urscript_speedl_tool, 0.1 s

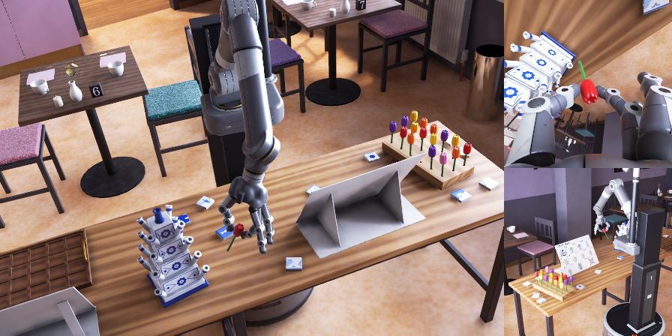R -151 1051 1099, -34 93 -17, 85 22 -47, 23, tips 0 -25 175, 30 95 176, 0 22 177, -30 100 175. Base. Camera 1296, -6 60 80, 99 10 0

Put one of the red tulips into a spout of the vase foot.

speedl(in_tool([-0.067, -0.051, 0.129, 0.00, 0.00, 0.00]), a=5)
rq_move(241)
set_thumb([0.000, 0.000, 0.000])
set_index([0.000, 0.000, 0.000])
set_middle([0.000, 0.000, 0.000])
set_ring([0.000, 0.000, 0.000])
set_base([0.000, 0.000, 0.00])
